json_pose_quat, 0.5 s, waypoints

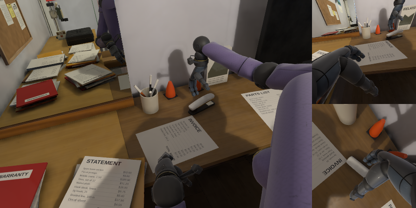R 495 -517 108, -55 40 -74, 65 -36 -67, 83, tips 17 -11 104, 26 93 106, 7 93 106. L 432 -100 84, -23 -49 -84, -88 48 -4, 83, tips 17 11 104, 26 -92 107, 7 -92 107. Camera 268 265 668, 41 -68 -61, -88 -46 -8
{"right": {"position": [0.495, -0.517, 0.108], "rotation": [0.330, -0.811, -0.460, 0.150], "gripper": 0.083, "thumb": [0.017, -0.011, 0.104], "index": [0.026, 0.093, 0.106], "middle": [0.007, 0.093, 0.106]}, "left": {"position": [0.432, -0.100, 0.084], "rotation": [0.229, 0.486, -0.828, 0.159], "gripper": 0.083, "thumb": [0.017, 0.011, 0.104], "index": [0.026, -0.092, 0.107], "middle": [0.007, -0.092, 0.107]}}

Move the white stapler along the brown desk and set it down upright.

{"right": {"position": [0.469, -0.517, 0.105], "rotation": [0.242, -0.835, -0.476, -0.130], "thumb": [0.017, -0.012, 0.105]}}
